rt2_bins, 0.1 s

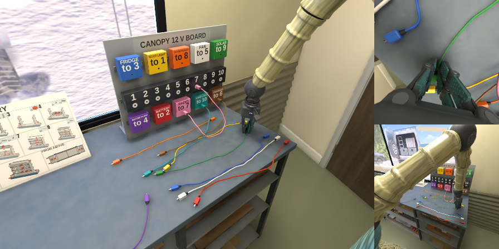R 661 -595 872, 11 -12 -99, 77 63 0, 14. Camera 231 162 1439, 64 -54 -55, -66 -75 -3

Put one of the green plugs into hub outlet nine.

0 128 128 133 128 128 128 255
